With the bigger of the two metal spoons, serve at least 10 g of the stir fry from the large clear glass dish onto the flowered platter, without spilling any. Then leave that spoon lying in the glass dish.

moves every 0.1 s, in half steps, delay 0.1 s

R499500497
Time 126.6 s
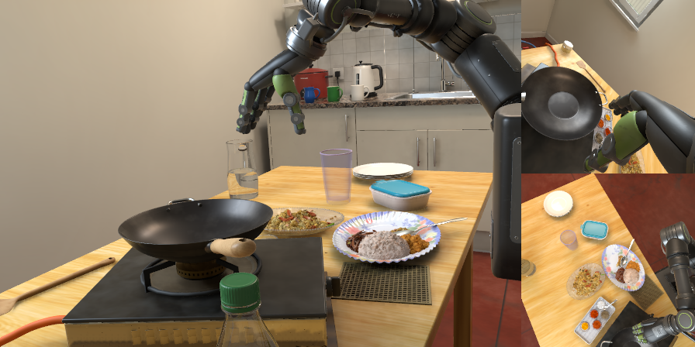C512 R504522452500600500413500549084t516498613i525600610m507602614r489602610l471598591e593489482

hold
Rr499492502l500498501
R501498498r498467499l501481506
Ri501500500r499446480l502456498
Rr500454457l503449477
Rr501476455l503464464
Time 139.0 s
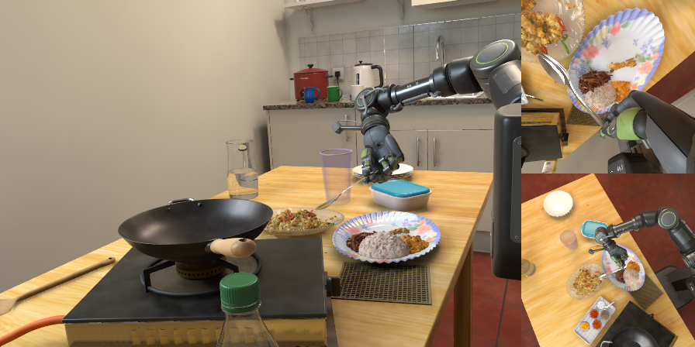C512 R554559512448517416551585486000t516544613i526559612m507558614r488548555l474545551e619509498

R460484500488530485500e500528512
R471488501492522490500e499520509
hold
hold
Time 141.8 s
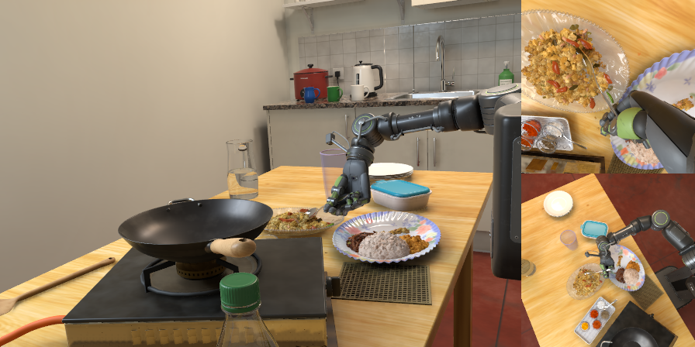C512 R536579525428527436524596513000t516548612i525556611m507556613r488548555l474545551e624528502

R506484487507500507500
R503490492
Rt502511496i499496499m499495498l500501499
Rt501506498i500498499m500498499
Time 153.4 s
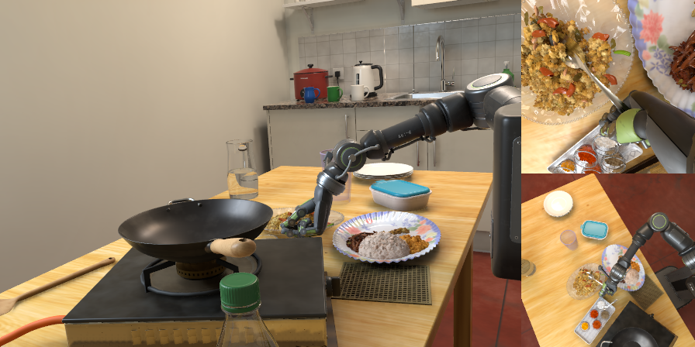C512 R510587517405529508529595490000t516546612i526555611m506554614r488547559l474545554e617524503

hold
hold
Rm500498499
hold
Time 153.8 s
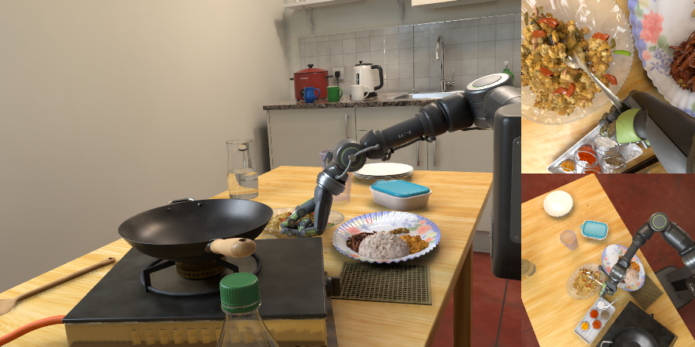C512 R510587517405529508529595490000t516546612i526555611m507554615r488547559l474545554e617524503

Rt501504499
hold
hold
hold
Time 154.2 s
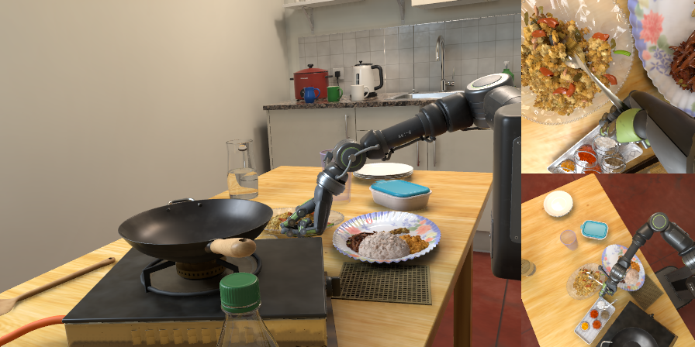C512 R510587517405529508529595490000t516546612i526555611m507554614r488547559l474545554e617524503

hold
hold
hold
hold
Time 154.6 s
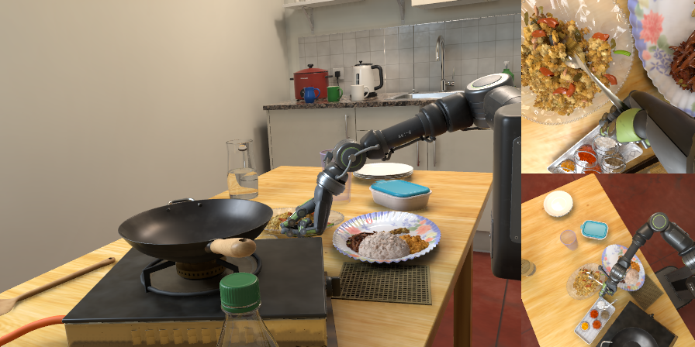C512 R510587517405529508529595490000t517546612i526555611m507554614r488547559l474545554e617524503

hold
hold
hold
hold
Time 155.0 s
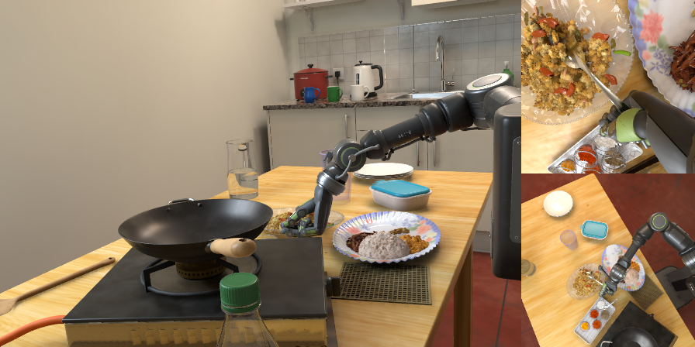C512 R510587517405529508529595490000t517546612i526555611m507554614r488547559l474545554e617524503

hold
hold
hold
hold
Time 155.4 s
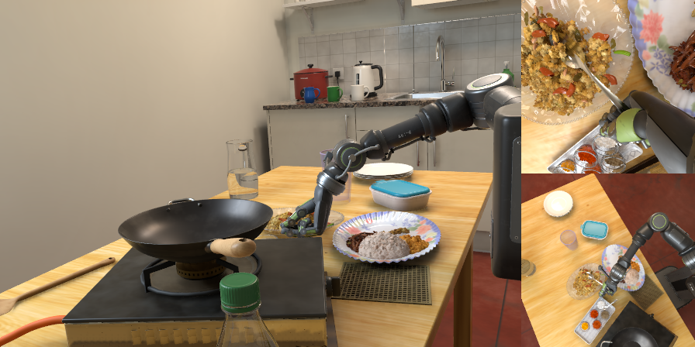C512 R510587517405529508529595490000t517546612i526555611m507554614r488547559l474545554e617524503

hold
Rt501503498m499499499
hold
hold
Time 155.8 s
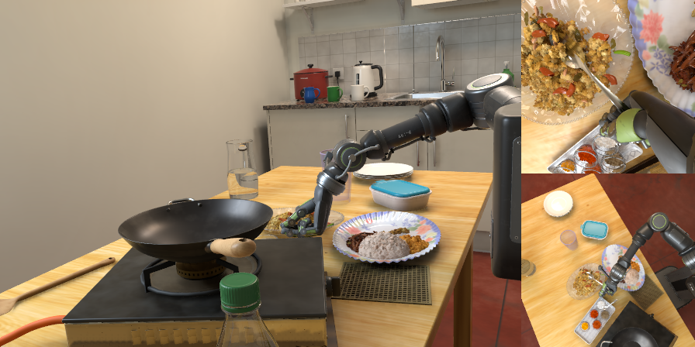C512 R510587517405529508529595490000t517546612i526555611m506554614r488547559l474545554e617524503

hold
hold
hold
hold
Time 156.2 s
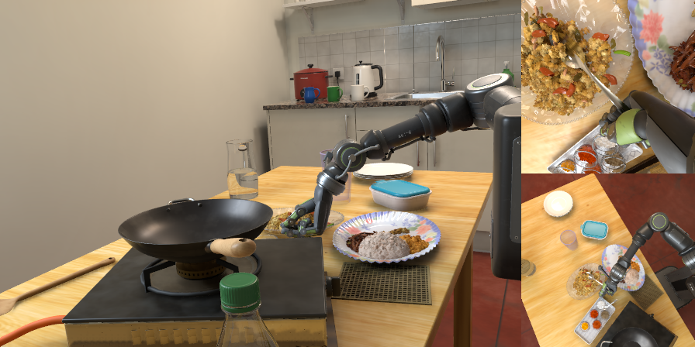C512 R510587517405529508529595490000t517545611i526555611m506554614r488547559l474545554e617524503

Rm501498499
hold
hold
hold
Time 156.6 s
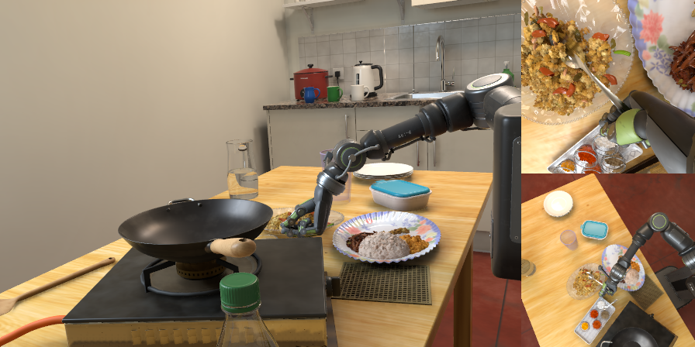C512 R510587517405529508529595490000t517545611i526555611m507554614r488547559l474545554e617524503

Rt501504499
hold
hold
hold
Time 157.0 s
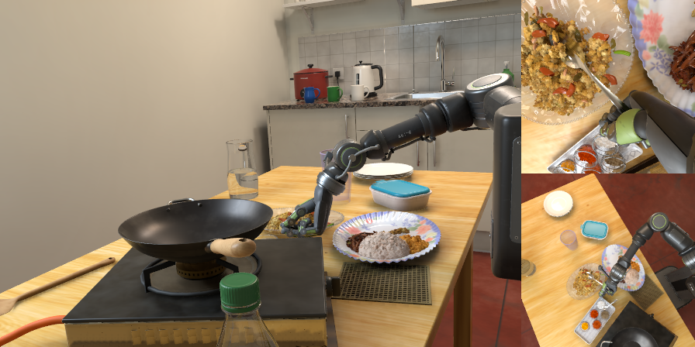C512 R510587517405529508529595490000t517545612i526555611m507554614r488547559l474545554e617524503

hold
R499502497
R499504497t501501500i500501500m499500500r500500501l500500501
Rt501493501i500507502m500507501r500500503
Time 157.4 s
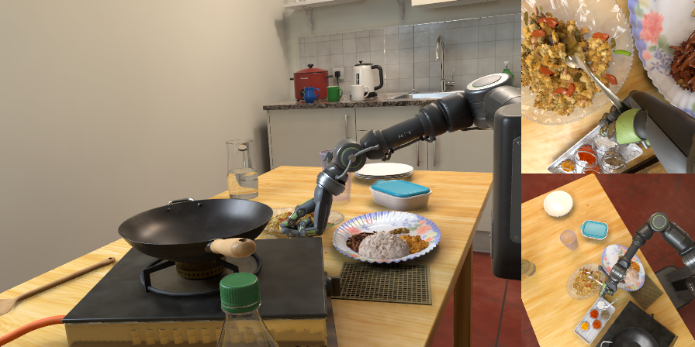C512 R510588517405529508528595490000t517545612i526555611m507554614r488547559l474545554e617524503

R501502498t501484501i500515503m500512500
Rm500512500r500500504l500499503
Rm500511500l500499503
Rt499495500
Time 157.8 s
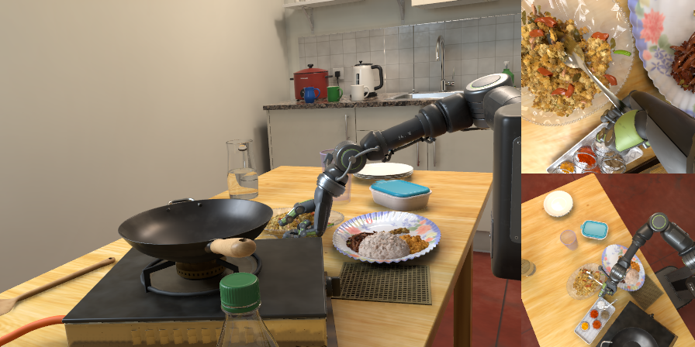C512 R510588517405529508528595490017t518533613i526567613m507565614r488546562l474544556e617524503

hold
hold
Rt499500500
hold
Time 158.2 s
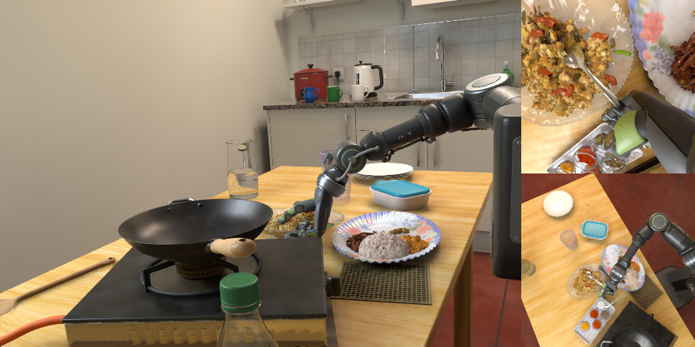C512 R510588517405529508529595490024t517530613i526569614m507570614r488546564l474544558e617524503

hold
hold
hold
hold
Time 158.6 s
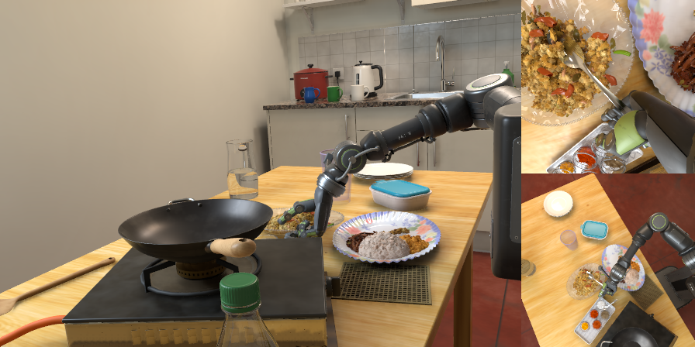C512 R510588517405529508529595490024t516530613i526569614m507570614r488546564l474544558e617524503

hold
hold
hold
hold
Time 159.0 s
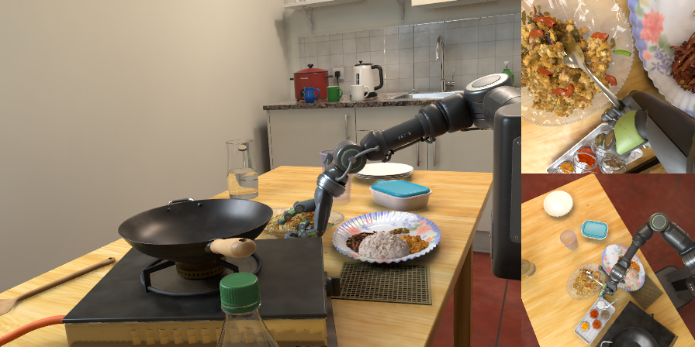C512 R510588517405529508529595490023t516530613i526569614m507570614r488546564l474544558e617524503

hold
hold
hold
hold
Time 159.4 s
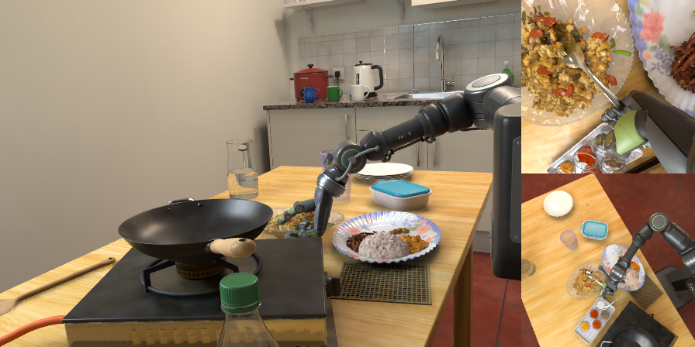C512 R510588517405529508529595490023t516530613i526569614m507570614r488546564l474544558e617524503

hold
hold
hold
hold
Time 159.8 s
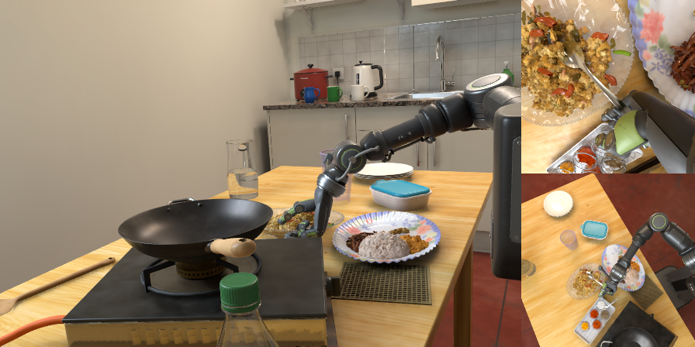C512 R510588517405529508529595490023t516530613i526569614m507570614r488546564l474544558e617524503

hold
hold
hold
hold
